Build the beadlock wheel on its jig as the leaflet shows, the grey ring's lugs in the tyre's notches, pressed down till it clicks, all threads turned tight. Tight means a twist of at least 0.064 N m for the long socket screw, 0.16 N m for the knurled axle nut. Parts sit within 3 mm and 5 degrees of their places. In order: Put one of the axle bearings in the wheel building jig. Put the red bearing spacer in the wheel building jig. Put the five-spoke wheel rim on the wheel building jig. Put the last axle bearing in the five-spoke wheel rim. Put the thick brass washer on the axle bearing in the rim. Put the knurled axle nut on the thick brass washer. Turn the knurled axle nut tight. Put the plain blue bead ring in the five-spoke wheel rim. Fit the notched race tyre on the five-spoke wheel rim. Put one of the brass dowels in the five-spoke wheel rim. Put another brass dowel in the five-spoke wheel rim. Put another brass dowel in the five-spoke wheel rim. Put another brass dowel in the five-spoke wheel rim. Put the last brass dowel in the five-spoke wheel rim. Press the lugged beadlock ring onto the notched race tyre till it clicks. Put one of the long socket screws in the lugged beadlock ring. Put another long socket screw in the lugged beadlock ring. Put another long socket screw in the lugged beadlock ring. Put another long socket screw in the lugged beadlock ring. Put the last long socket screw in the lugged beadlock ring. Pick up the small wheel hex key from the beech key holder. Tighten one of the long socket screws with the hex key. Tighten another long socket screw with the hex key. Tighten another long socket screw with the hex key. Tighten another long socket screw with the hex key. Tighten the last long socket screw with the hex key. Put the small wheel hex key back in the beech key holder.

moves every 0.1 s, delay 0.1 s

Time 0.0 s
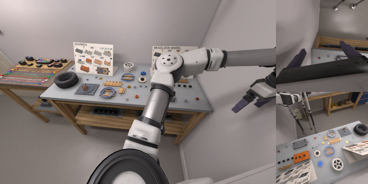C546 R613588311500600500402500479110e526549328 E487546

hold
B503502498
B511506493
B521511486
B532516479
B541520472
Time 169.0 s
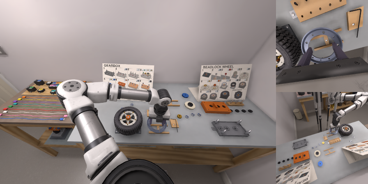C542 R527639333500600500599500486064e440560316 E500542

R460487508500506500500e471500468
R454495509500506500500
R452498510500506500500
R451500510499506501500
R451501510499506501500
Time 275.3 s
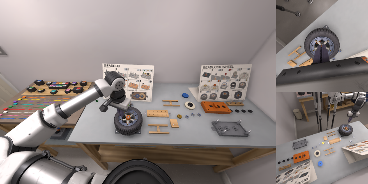C542 R476617334500600500406500534002e411575273 E500542

R500500500500442500500
R500500500500442500500
R500500500500441500500
R500500500500441500500
R500500500500441500500
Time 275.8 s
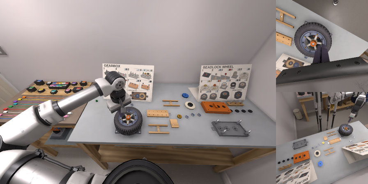C542 R476618334500600500426499432002e411567271 E500542

R500500500500441500500
R500500500501441500500
R500500500501441500500e504478494
R500500500500441500500
R500499500500441500500
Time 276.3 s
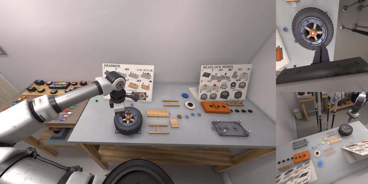C542 R476618334499600500526500403002e413557269 E500542

R500499500500441499500e505485497
R500500500501441500500e501497499
R500500500500441500500
R501500500500441500500e499503501
R500500500500441500500
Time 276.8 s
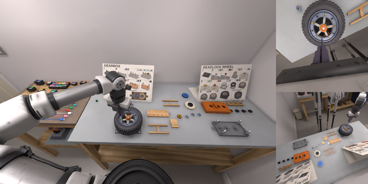C542 R476617334500600499598500479002e415550268 E500542

R500500500500442500500e499503500
R500500500500441500500e500501500
R500500501500441500500e500501500
R500500500500441500500e500501500
R500500500500441500500e499502500
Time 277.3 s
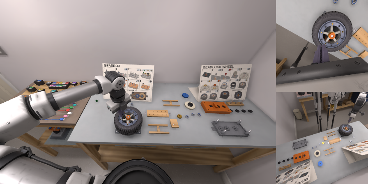C542 R476617334501600499564500577002e414551268 E500542

R500500500500445500500e499504501
R500501500500465500500
R500503500
R500504500500498501500
R500504500
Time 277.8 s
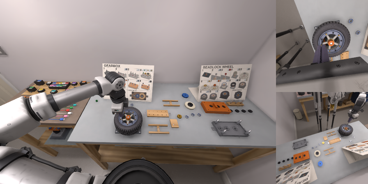C542 R476618334501600499505500600002e414552268 E500542

R500503500500500500500
hold
hold
R500501500500525500500
R500501500500549500500e495520503
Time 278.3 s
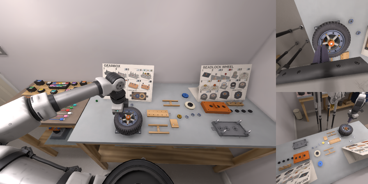C542 R476619334500600500509500600002e414552268 E500542

R500501500500559500500
R500501501500560500500
R500501501500560500500
R500501501500560500500
R500501500500561499500e497522504
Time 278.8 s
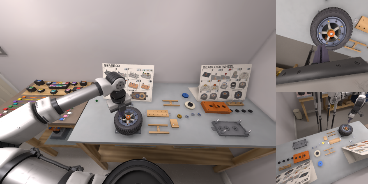C542 R476618334500600499592501540002e412561271 E500542

R500501500500561499500
R500501500500560499500
R500501500500560500500
R500501500500560500500
R500501500500560500500e499506500
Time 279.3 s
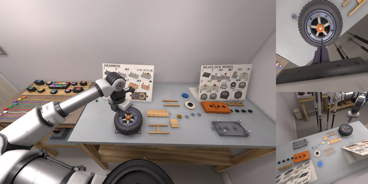C542 R476619334499600499576500435002e411570272 E500542

R500501500500560499500e500498498
R500501500500560500500
R500501500500560500500
R500501500500560500500e500498499
R500501500500559500500e500495498
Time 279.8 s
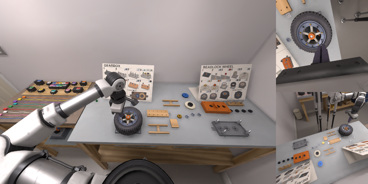C542 R476619334500600500476500403002e411573273 E500542

R500501500500559500500
R500501500499560500500e500503501
R500501500499560500500e500495499
R500501500500560500500
R500501500500560500500
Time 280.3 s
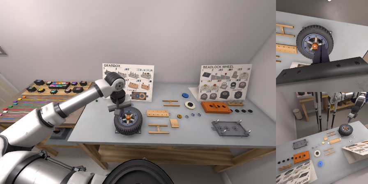C542 R476619334500600500402500478002e411572272 E500542

R500501500500559500500
R500501500500555500500
R500501500500535500500
R500501500500513500500
hold
